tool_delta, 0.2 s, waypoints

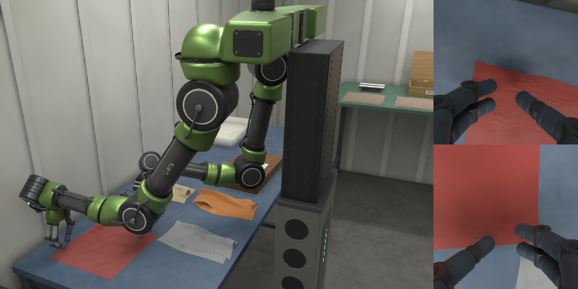R -259 786 1163, 1 100 2, 42 -2 91, 22, tips 0 -20 145, 12 19 147, -12 19 147. L -515 788 1107, -1 100 -1, 33 1 94, 21, tips 0 20 145, 12 -18 146, -12 -18 146. Base. Camera 1690, 0 38 93, 100 1 0

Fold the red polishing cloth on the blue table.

R503488497500500500509t500497500i500504500m500504500 L497512497500500502510t500504500i500496500m500496500 B501500500
